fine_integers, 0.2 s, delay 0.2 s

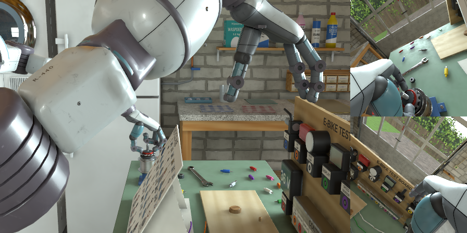R 694 -367 473, 0 0 -100, 100 0 0, 119, tips 21 -14 152, 30 130 154, 6 130 155. L 583 468 117, -1 0 -100, -99 -12 1, 20, tips 24 -29 134, 25 -85 136, 9 -54 82. Base. Camera 389 -1052 584, 19 96 -21, 98 -19 1
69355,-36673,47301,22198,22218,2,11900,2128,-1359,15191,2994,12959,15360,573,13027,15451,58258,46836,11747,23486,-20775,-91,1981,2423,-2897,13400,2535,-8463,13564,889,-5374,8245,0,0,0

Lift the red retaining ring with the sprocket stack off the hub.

69371,-36667,47299,22198,22219,3,11900,2124,-1353,15192,2996,12954,15362,572,13023,15453,58304,46768,14008,23492,-20775,-87,471,2518,-4482,12780,2830,-6772,12846,890,-5580,7905,-4,9,-2
